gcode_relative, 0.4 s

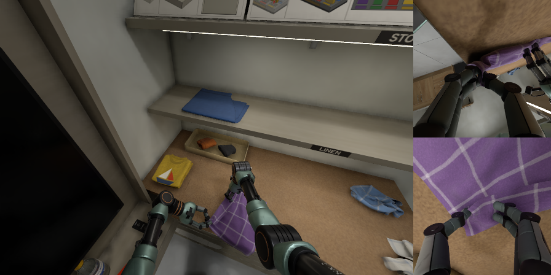R 552 -150 817, 0 1 -100, -57 82 1, 39, tips 0 -29 146, 12 28 146, -12 27 146. L 410 -7 850, -11 -80 -59, 85 -39 37, 0, tips 0 1 144, 12 -3 148, -12 -1 146. Base. Head 0 42. Camera 136 0 1619, 74 0 -67, 0 -100 0

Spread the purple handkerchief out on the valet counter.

T1 G91 G1 X-2.1 Y3.1 Z0.2 A0.0 B0.0 C0.0 S25.7
T1 M100 (thumb) 0.0 4.5 0.3
T1 M100 (index) 0.0 -6.0 0.0
T1 M100 (middle) 0.0 -6.6 0.0
